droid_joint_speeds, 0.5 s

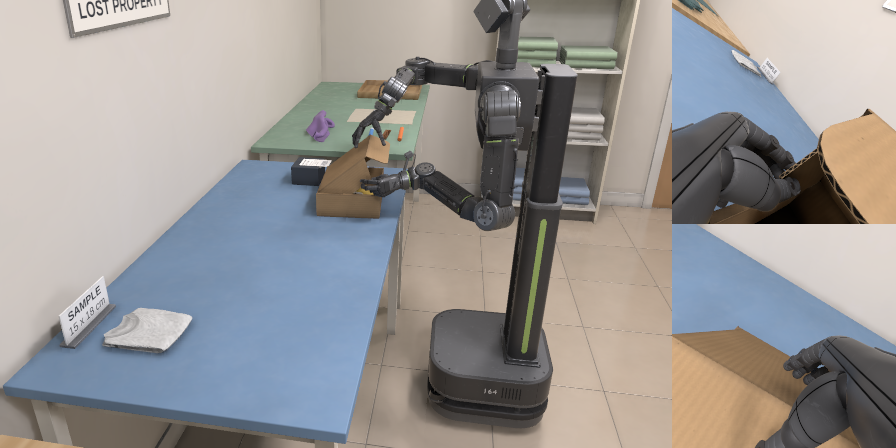R joints 89 34 -92 118 58 -70 92, 476 -3 222, -13 28 -95, 99 7 -11, 81, tips 13 -8 104, 17 88 105, 3 88 105, -11 89 102, -24 87 86. L joints -6 17 -39 118 115 65 -21, 475 120 130, 93 -33 -15, -32 -95 5, 1, tips 12 -35 104, 19 -47 106, 5 -51 103, -9 -36 47, -18 -35 43. Torso joints 753. Base. Camera 227 1909 821, 17 -89 -42, -98 -19 -1

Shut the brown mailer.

[-0.01, 0.04, -0.12, 0.06, -0.16, 0.09, 0.09, 0.00, 0.000, 0.000, 0.000, 0.000, 0.000, 0.000, 0.000, 0.000, 0.000, 0.000, 0.000, 0.000, 0.000, 0.000, 0.000, 0.00, 0.00, 0.00, -0.02, -0.01, -0.01, 0.02, 1.00, 0.000, 0.000, 0.000, 0.000, 0.000, 0.000, 0.000, 0.000, 0.000, 0.000, 0.000, 0.000, 0.000, 0.000, 0.000, 0.007, 0.000, 0.000, 0.000]
